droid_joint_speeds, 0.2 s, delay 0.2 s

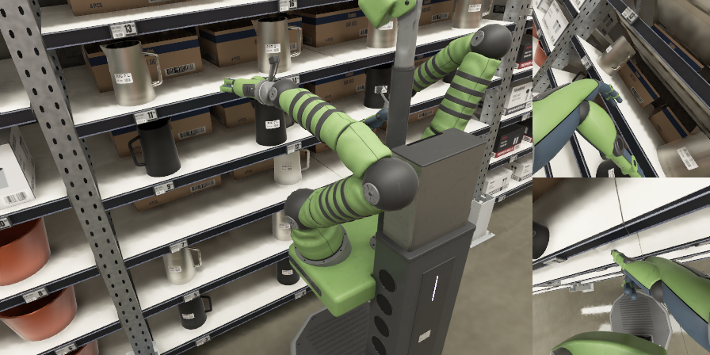R joints 8 -13 -9 141 20 47 9, 333 -211 1050, -31 80 -52, 74 -14 -66, 0, tips 73 112 92, 22 52 98, 5 52 104. L joints 13 -60 20 140 -19 17 101, 357 235 1378, 85 -49 -18, -49 -87 3, 118, tips 15 27 141, 23 -110 144, 6 -110 144. Torso joints 440. Camera -712 705 1732, 78 -36 -52, -46 -88 -8

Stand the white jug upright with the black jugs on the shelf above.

[-0.09, 0.57, 0.13, 0.00, -0.60, -0.59, 0.68, 1.00, 0.000, 0.000, 0.000, 0.000, 0.000, 0.000, 0.000, 0.000, 0.000, 0.00, 0.00, 0.00, 0.00, 0.00, 0.00, 0.00, 0.00, 0.000, 0.000, 0.000, 0.000, 0.000, 0.000, 0.000, 0.000, 0.000, 0.000]
